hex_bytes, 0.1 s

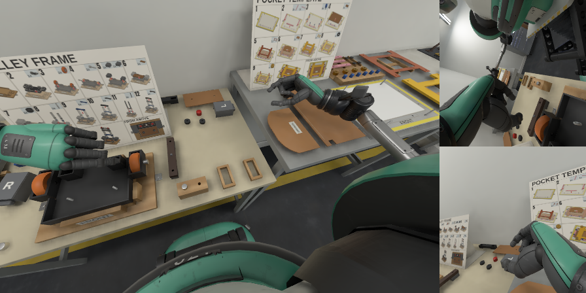R 189 298 398, -88 47 -1, -24 -44 86, 17, tips 15 24 124, 15 69 126, 7 43 74, -10 40 66, -21 39 60. L -239 301 155, 39 83 40, -91 31 27, 17, tips 15 -24 124, 15 -69 125, 6 -43 74, -10 -40 66, -21 -39 60. Base. Head -17 47. Camera 1243, 4 83 55, 100 -5 0

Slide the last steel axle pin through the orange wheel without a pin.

800800800800800800D318008008008008008008008008008008008008008008008287AA85B84180B8DBD26800800800800800800800800800800800800800800800800800800800800
